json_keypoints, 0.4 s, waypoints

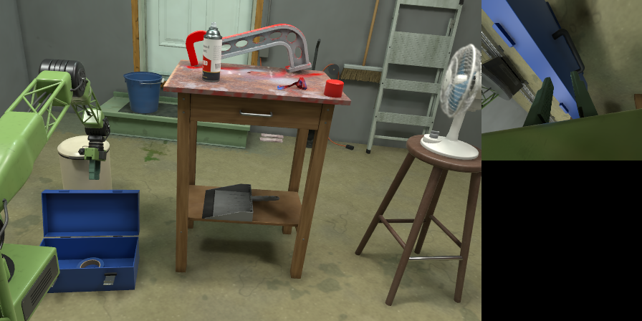R 963 95 336, -48 -5 -88, 87 -14 -47, 33. Base. Camera -526 -529 1203, 90 -1 -43, 2 -100 8
{"arm": {"points": [1020.8, 101.3, 440.6, 940.2, 99.0, 348.0, 985.9, 91.9, 323.2]}, "base": [0.0, 0.0, 0.000]}

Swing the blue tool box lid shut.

{"arm": {"points": [1043.8, 100.4, 361.5, 949.4, 90.2, 283.4, 991.1, 95.1, 250.6]}, "base": [0.0, -0.5, 0.000]}
